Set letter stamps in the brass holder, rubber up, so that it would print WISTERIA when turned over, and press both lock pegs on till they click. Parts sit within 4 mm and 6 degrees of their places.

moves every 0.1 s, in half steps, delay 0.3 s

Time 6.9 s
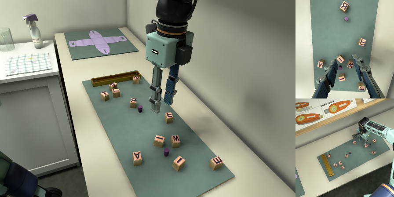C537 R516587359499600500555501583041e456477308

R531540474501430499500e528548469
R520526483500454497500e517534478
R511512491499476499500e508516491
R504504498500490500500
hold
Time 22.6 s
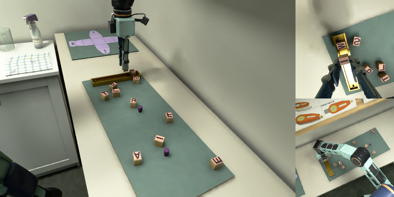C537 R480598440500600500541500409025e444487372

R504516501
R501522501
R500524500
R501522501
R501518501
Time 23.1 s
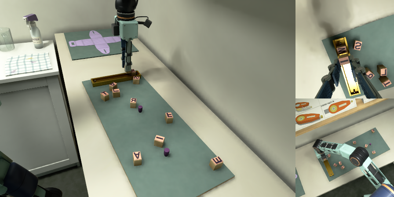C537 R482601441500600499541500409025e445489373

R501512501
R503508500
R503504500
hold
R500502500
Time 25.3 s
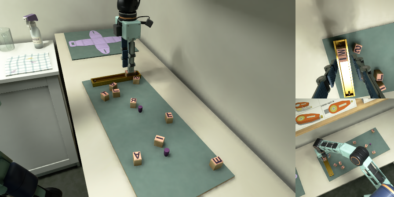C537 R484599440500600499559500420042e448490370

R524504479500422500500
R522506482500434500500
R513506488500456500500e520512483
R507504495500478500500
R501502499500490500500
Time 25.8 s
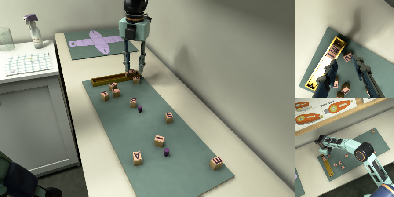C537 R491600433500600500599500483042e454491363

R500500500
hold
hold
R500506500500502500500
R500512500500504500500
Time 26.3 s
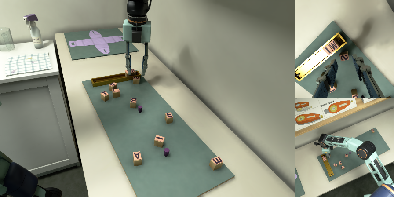C537 R493600432500600500600500500042e456492362

R500520497
R500524497501502501500
R500524497
R500524500
R500518500
R500510500
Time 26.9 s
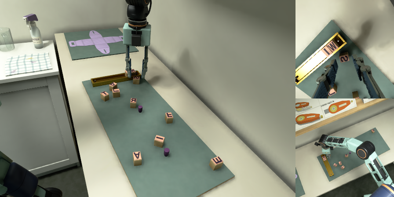C537 R493604432500600500600500498042e457494362

hold
hold
R500500500500500500460
R500500500500500500460
R500500500500500500460
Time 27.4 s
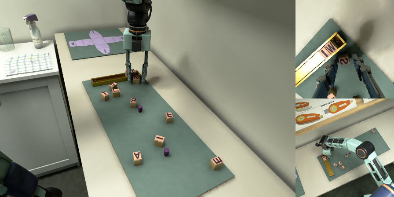C537 R493608432499600500600501497042e458496363

hold
hold
hold
hold
hold
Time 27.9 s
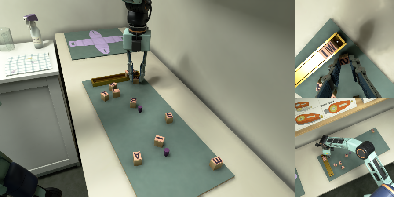C537 R493608432499600500600501497025e458496363

R500492500
R500484500
R500472500
R500466500500502500500
R497460503500506500500
R492462503499514501500
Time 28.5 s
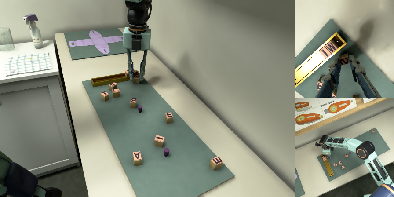C537 R492606432499600500600501497025e457494362

R483468507497532500500
R477478511499552499500
R465488515499566499500
R463496515500574500500
R461500517500578500500
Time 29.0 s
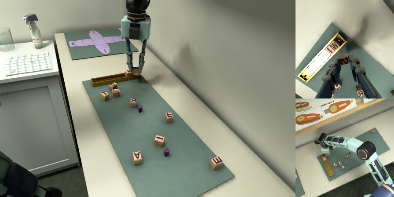C537 R490596433499600500598501479025e452488363

R463504518500576500500
R467508516500566500500
R472512513500556500500
R481510507500538500500
R489506504500520500500
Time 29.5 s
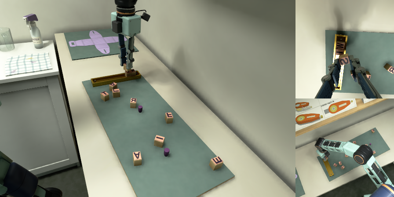C537 R480596437499600500562500422025e444484369

R497502500500508500500
hold
hold
R501504501
R503508503501500501500
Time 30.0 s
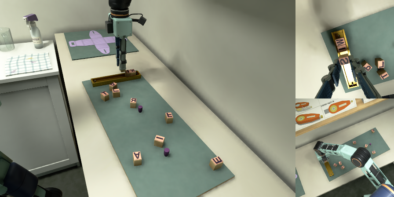C537 R477597439499600500541500409025e442484371

R504514501
R503516500
R500522500
R500526500
R501524501
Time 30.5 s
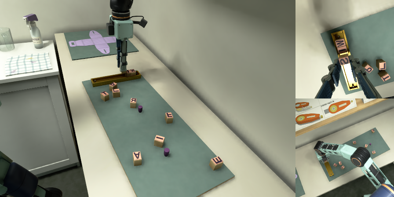C537 R477600439499600500541501409025e443486371

R501516501
R504510501
R504508501
R501506501
R500504500
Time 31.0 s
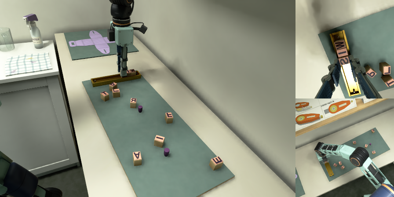C537 R478605439499600500541501409025e444488373

hold
hold
R500502500499500501517
hold
hold
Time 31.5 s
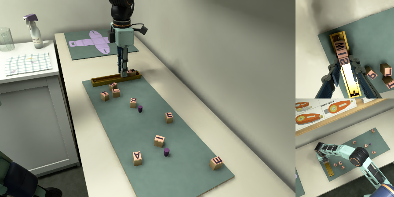C537 R478606439499600501541501409025e444489373

hold
hold
hold
R500496500
R500490500
R500480497
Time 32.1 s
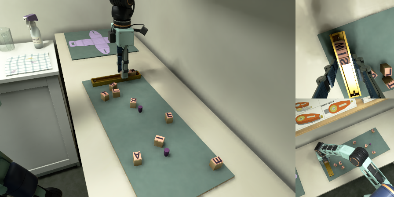C537 R478606439498600500541501409042e445489373

R498472496
R493468483500496500500
R486470464500490500500
R476476439500484500500e493452451
R470486420500478500500
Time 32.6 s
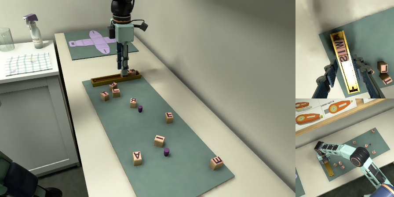C537 R478601439498600500541501409042e444487372

R467494407500474500500
R464500402499472499500
R467506410497474500500
R471514421499478501500
R478516440499484501500
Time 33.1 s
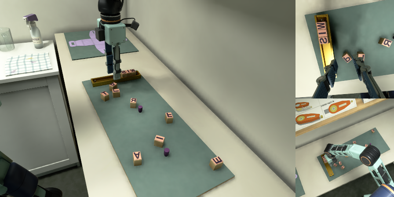C537 R469597416500600501560501420042e439471355

R487512467499490501500
R495506485
R500502494
hold
hold
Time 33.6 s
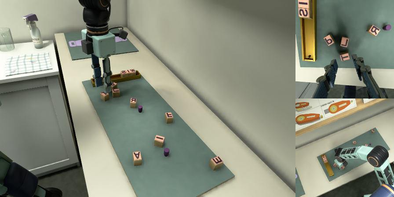C537 R464600403500600500570501429042e437466348

hold
R501504501
R501510501
R500520503
R499526501
R499526501
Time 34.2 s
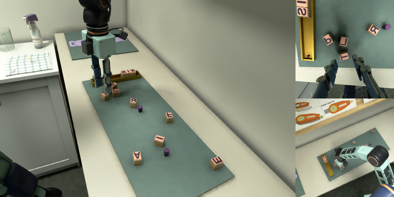C537 R465601402499600500570500428042e437467349

R500522500
R500516500
R500510500
R500504500
hold
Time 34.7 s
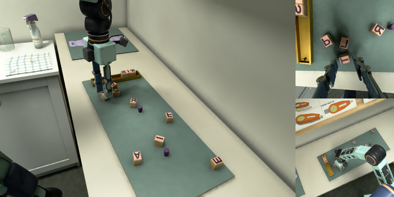C537 R465607403499600500570500428042e440470352

hold
R500500500500498500460
R500500500500498500460
R500500500500500500460
hold
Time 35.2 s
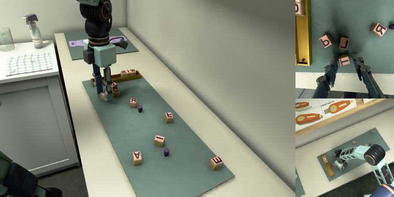C537 R464608403499600500570500429042e440470352

hold
hold
hold
hold
R500492500
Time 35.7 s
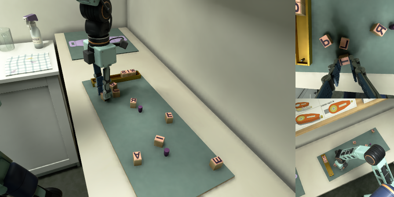C537 R464608403499600500570500429025e440470352

R500484500
R500472500
R500464500
R502458510500504500500
R504460522500508500500
R512468550500514500500
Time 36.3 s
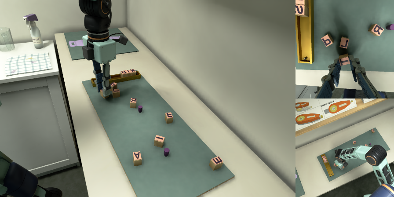C537 R465603403499600500570500429025e439468351

R519478575500522500500
R523490595499528499500
R522500605500530500500
R522510599501530499500
R521516582501526499500
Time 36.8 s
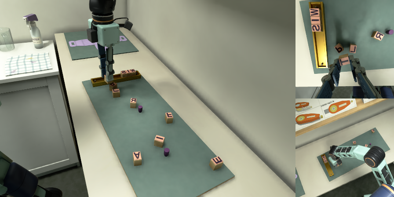C537 R468595418499600499558500418025e437470356

R513512552501516499500
R507506528503508497500
R502502510
hold
hold
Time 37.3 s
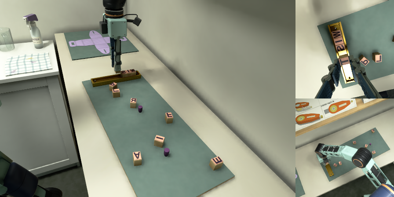C537 R472597437500600499541500409025e440481369

hold
R503504500499500501500
R504508501497500503500
R504512501
R500516500
R500522500
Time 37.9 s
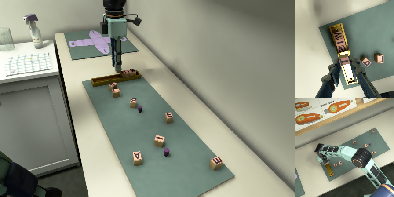C537 R473598437499600499541499409025e441482370

R500526500
R501524501
R501516501
R503510500
R503508500
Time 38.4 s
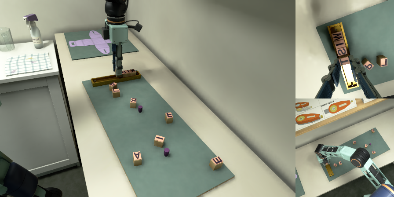C537 R473604437499600499541499409025e442485372

R503506500
hold
R500502500
hold
hold
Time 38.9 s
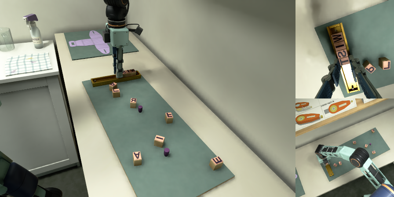C537 R473606437499600499541500409025e443486372

R500502500500500500517
hold
hold
hold
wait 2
R500494500
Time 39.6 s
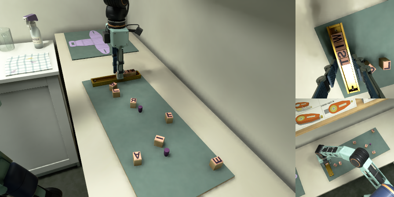C537 R473606437499600499541500409042e443486373

R500488500
R501480499
R504470496500502500500e503488484
R514464481500508500500e504480474
R531464458500518500500
R548472433500528503500
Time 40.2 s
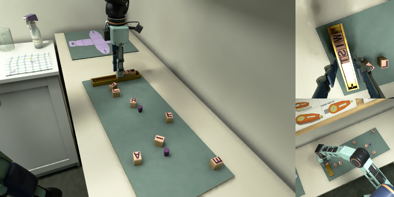C537 R474602437499600499540499408042e442484371

R566480414500538500500
R571490405500542500500
R572496403500542500500
R572500403500542500500
R572500401499544501500
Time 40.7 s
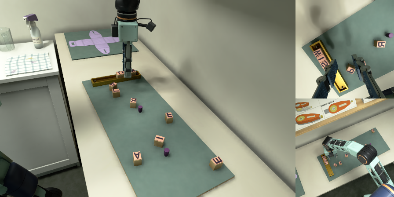C537 R486595421499600500517500401042e444479362

R573498402499544499500
R575500400499544499500
R573500402499542499500
R573500402499542499500
R573500402500544500500
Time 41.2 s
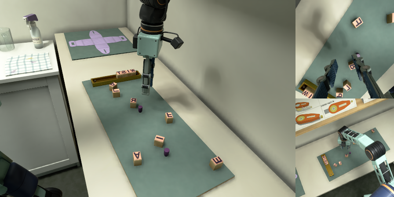C537 R508595392499600500472500404042e450476348

R573502402500542500500
R572502403499542499500
R573500402499542499500
R573502402499542499500
R575508400499544499500
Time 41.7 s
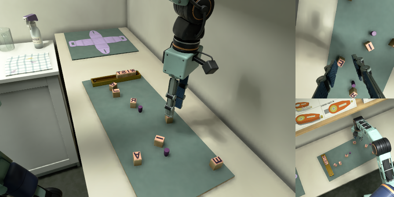C537 R528595365499600500437499423042e457481339

R568514408499540499500
R559522421499534499500
R546522439499526499500
R526516464500516497500
R512506484500508497500
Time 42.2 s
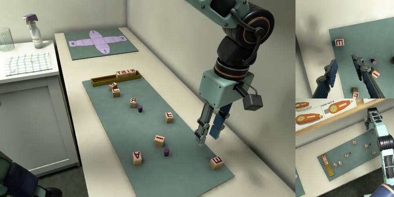C537 R546598340499600500413499452042e467493331

hold
hold
hold
hold
R499506501
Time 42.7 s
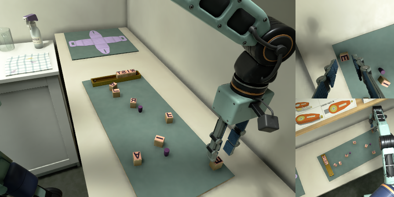C537 R550600335499600500409500459042e470496329

R499512501
R497520503500498500500
R499524504
R500526503
R500524500
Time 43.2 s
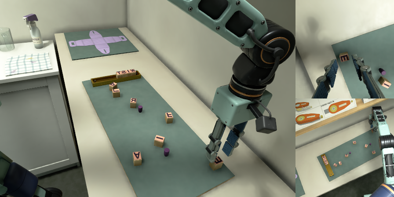C537 R550603335500600500409500458042e470497329

R500518500
R500510500
R500504500
hold
R500500500500500500460
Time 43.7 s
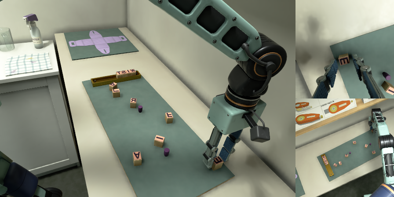C537 R550608336500600500409500458042e471499330

R500500500500500500460
R500500500500500500460
hold
hold
hold
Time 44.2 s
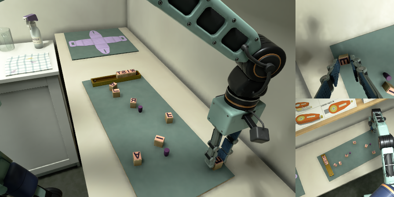C537 R550608336500600500409500458025e471499330

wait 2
R500492500
R500482500
R500470500
R499462501e491482492
R491458510500496500500
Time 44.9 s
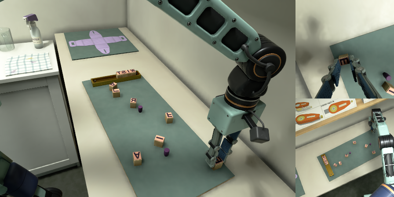C537 R550607336500600500409500458025e471498330

R479456524500488500500
R458460551500478500500
R439468575499468501500
R425480591499460501500
R418492599500456503500
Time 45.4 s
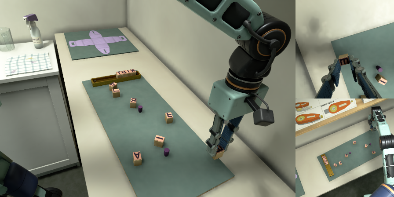C537 R547596339500600500412500452025e465489330

R417498600500454503500
R416500604501452501500
R417500603500454500500
R416500602501456501500
R417500600500456503500
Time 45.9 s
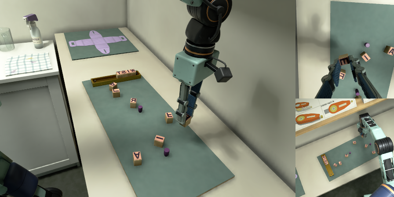C537 R526593365500600500438500422025e453477340

R417500603500454503500
R418500601500454500500
R416500602501454501500
R416500602501454501500
R416502602501454501500
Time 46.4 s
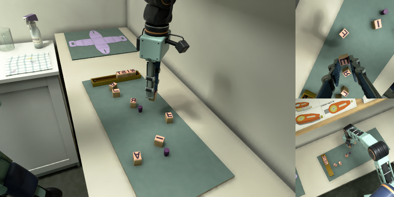C537 R503593393500600499476499403025e445473349

R414506603500454500500e486510541
R418510601500456500500
R426518592501460501500
R438522576501466501500
R459518549503478500500
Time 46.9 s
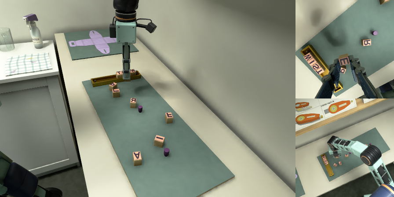C537 R479594420500600499519499402025e440475361

R480510525503488500500
R493504507
hold
R500500500
hold
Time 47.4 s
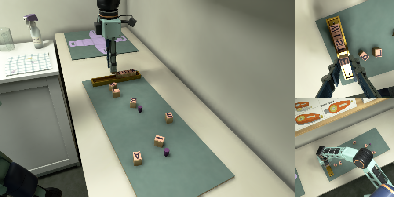C537 R468598435500600500541500409025e439479368

hold
R501504501499500501500
R501506501
R501510501
R501514499
R501522499
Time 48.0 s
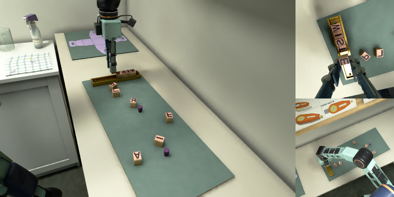C537 R468598435499600500541500409025e439479368

R500526500
R500522500
R501518501
R503512500
R501508501
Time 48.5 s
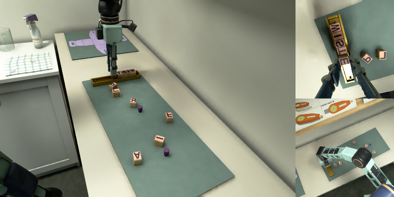C537 R468603435499600500541500409025e440482370

R501504501
hold
R500502500
hold
hold
